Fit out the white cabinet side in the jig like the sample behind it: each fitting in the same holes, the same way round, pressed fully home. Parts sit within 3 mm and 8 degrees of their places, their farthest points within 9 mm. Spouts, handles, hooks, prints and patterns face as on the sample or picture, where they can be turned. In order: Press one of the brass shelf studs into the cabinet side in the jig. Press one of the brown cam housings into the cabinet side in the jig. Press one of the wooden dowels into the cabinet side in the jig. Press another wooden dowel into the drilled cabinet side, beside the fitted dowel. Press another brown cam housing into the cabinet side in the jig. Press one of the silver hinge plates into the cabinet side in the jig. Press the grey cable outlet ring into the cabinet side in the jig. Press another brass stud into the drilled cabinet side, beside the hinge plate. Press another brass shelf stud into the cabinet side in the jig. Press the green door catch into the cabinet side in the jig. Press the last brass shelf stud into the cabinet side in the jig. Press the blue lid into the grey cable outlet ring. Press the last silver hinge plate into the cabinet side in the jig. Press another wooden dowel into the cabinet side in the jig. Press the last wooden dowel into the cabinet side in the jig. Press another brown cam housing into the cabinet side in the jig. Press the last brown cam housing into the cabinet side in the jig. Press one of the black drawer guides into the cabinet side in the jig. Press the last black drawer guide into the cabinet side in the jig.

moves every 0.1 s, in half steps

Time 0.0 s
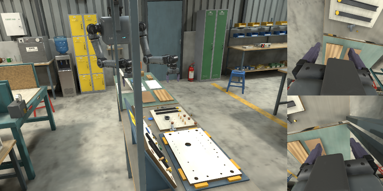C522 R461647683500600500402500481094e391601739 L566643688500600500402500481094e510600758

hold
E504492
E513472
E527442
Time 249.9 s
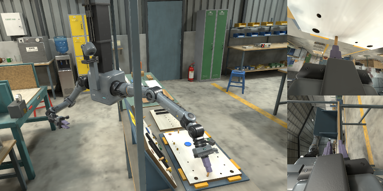C522 R341694584580500440488598484024e303690701 L579689443522577440594500535000e512616543

L495546524
hold
hold
L491554525508498503500
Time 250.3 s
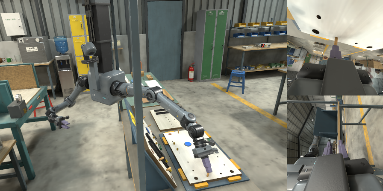C522 R341694584580500440488598484024e303690701 L579690444522577440593501536000e513616543

L491564528510498505500
L489574532511498506500
L489580538511498506500
L489582538
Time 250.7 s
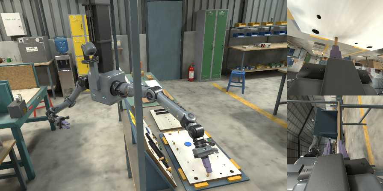C522 R341694583580500440488598484024e303690701 L579690444522577441593501536000e512616543

L489580535
L489564529508498503500
L491548522506498503500
L491546522506500503500
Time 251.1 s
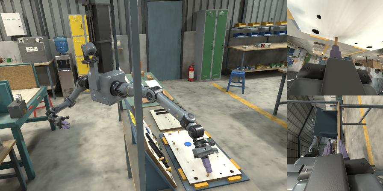C522 R341694583580500440488598484024e303691701 L579690444522577440593501536000e512616543

L492544521
hold
hold
L493526512503500503500
L496504507501498501500
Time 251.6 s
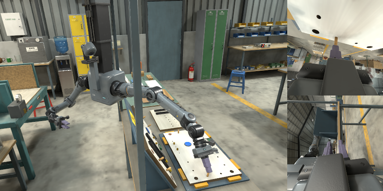C522 R341694584580500440488598484024e303691701 L579690444522577440593501535000e513616543

L504476513501494501500e490482495
L515450522504490502525e490460501
L534456539506480503500e496454507
L548484562507470507500
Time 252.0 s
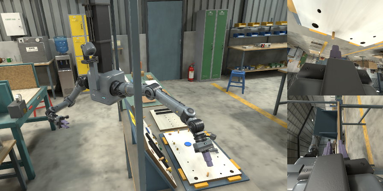C522 R340694584580500440487598484024e303690701 L582682449526579444590501544000e511610543

L550504577510464507500
L544506579510464507500
L541504576508464506500
L539502576507464504500
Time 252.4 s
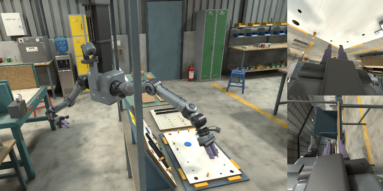C522 R340694585580500440487598484024e303690701 L592683466535583457575503567025e512603546

L534504578508464503500
L530506579508462503500
L524506581506462503500
L523504583504464502500
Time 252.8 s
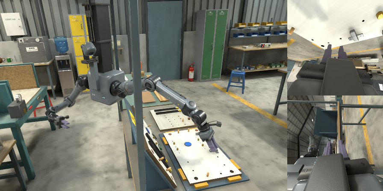C522 R340694584580500440487598484024e303690701 L598684481542586471556501583025e511597548

L520504583506464500500
L517504585506462500500
L510504587506462500500e487480501
L506506588506464497500
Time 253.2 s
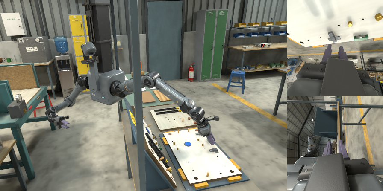C522 R340694584580500440488598484024e303690701 L603685502548587489527498596025e509592550

L504506589506464497500
L500506591506464497500
L494504593504464496500
L490504594504464493500
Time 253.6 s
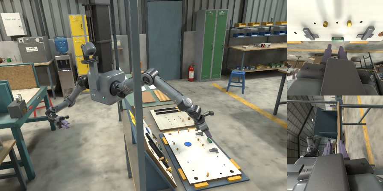C522 R340694584580500440488598484024e303690701 L602686523551586505499494600025e507587551

L487506597504462493500
L483506598504462493500
L480504598506464492500
L476506600506466492500
